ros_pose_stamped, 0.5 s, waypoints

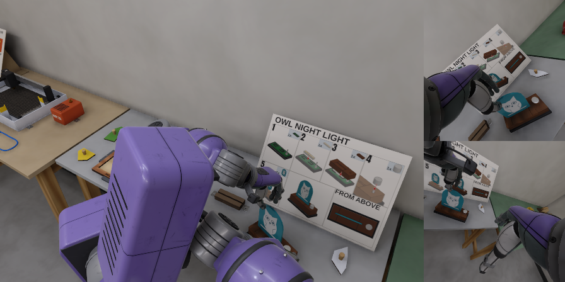R 356 -11 245, 0 0 -100, 100 0 0, 96, tips 15 -12 123, 21 106 124, 4 106 125, -13 107 122. L 489 202 187, 11 1 -99, -96 -27 -11, 22, tips 15 -28 124, 24 -65 126, 7 -66 125, -10 -41 65. Base. Camera 145 -329 892, 26 74 -62, 94 -35 -2
right_pose: {position: {x: 0.3556, y: -0.0107, z: 0.2445}, orientation: {x: -0.707, y: -0.707, z: 0.000, w: 0.000}}
right_gripper: {position: 0.0960}
right_thumb: {thumb_x: 0.0149, thumb_y: -0.0120, thumb_z: 0.1231}
right_index: {index_x: 0.0211, index_y: 0.1056, index_z: 0.1242}
right_middle: {middle_x: 0.0039, middle_y: 0.1063, middle_z: 0.1253}
right_ring: {ring_x: -0.0125, ring_y: 0.1067, ring_z: 0.1216}
left_pose: {position: {x: 0.4892, y: 0.2022, z: 0.1874}, orientation: {x: -0.795, y: 0.604, z: -0.042, w: 0.038}}
left_gripper: {position: 0.0223}
left_thumb: {thumb_x: 0.0152, thumb_y: -0.0282, thumb_z: 0.1241}
left_index: {index_x: 0.0237, index_y: -0.0652, index_z: 0.1258}
left_middle: {middle_x: 0.0066, middle_y: -0.0656, middle_z: 0.1253}
left_ring: {ring_x: -0.0100, ring_y: -0.0407, ring_z: 0.0649}
base: {forward: 0.0000, left: 0.0000, turn_left: 0.000}

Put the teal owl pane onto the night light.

right_pose: {position: {x: 0.3551, y: -0.0099, z: 0.2445}, orientation: {x: -0.707, y: -0.707, z: 0.000, w: 0.000}}
left_pose: {position: {x: 0.4359, y: 0.2875, z: 0.2122}, orientation: {x: -0.795, y: 0.604, z: -0.043, w: 0.038}}
left_gripper: {position: 0.0226}
left_thumb: {thumb_x: 0.0151, thumb_y: -0.0273, thumb_z: 0.1246}
left_index: {index_x: 0.0237, index_y: -0.0651, index_z: 0.1258}
left_middle: {middle_x: 0.0066, middle_y: -0.0655, middle_z: 0.1254}
left_ring: {ring_x: -0.0100, ring_y: -0.0404, ring_z: 0.0663}
base: {forward: 0.0001, left: 0.0001, turn_left: 0.000}
